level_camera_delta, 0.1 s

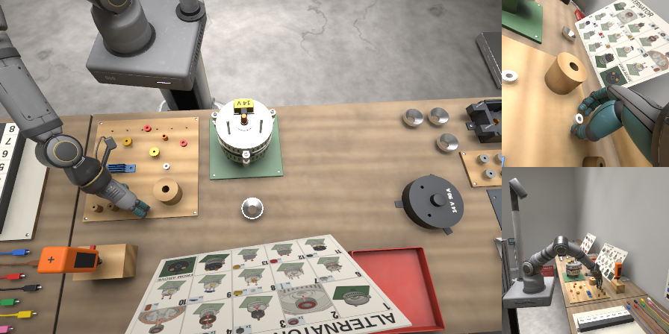R -277 658 143, 0 100 0, 74 0 -67, 26, tips 13 20 104, 20 59 105, 5 59 105. Base. Camera 674, 1 94 35, 100 -1 0

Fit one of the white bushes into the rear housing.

R500504500500500500499t500501500i500499500m500499500 B500500500
